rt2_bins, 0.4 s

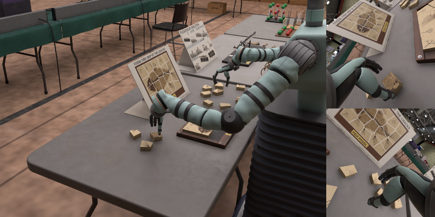R 448 -219 102, 0 0 -100, 100 -8 0, 53, tips 12 6 105, 18 71 105, 3 72 105. L 555 315 54, 1 -1 -100, -73 68 -1, 61, tips 13 -2 105, 18 -77 106, 3 -76 105. Base. Camera -55 1443 771, 41 -80 -44, -88 -47 2

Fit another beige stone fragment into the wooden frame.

0 129 122 129 128 128 128 89 128 128 128 128 128 128 128 128 128 128 128 128 128 128 128 60 128 128 128 128 128 128 128 128 128 128 128 128
